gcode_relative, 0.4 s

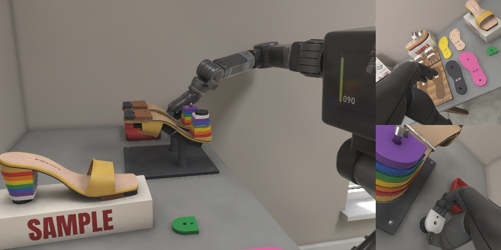R 388 -446 37, 0 0 -100, 99 -13 0, 36, tips 15 20 125, 24 71 125, 6 70 125, -10 41 57, -22 40 52. L 324 264 316, 0 0 -100, -100 0 0, 96, tips 15 12 123, 21 -106 124, 4 -106 125, -13 -107 122, -28 -104 102. Base. Camera 708 534 343, -32 -91 -27, -94 33 1

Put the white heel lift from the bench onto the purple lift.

T1 G91 G1 X0.6 Y16.3 Z83.5 A0.0 B0.0 C0.0 S21.3
